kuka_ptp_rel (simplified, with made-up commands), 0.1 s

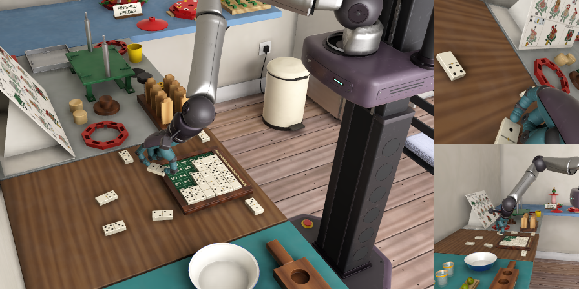R joints 38 84 50 96 54 -68 -49, 570 -78 44, 1 1 -100, 58 -82 0, 29, tips 16 18 107, 16 77 108, 6 45 63, -10 42 56, -22 42 51. Torso joints 811. Base. Camera 910 896 869, -38 -72 -58, -89 45 3

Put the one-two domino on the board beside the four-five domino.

PTP_REL {A1 -1.64, A2 2.33, A3 1.91, A4 -1.41, A5 3.68, A6 -5.34, A7 6.46}
GRIP(13.5)
SET_torso({t1 2.6})
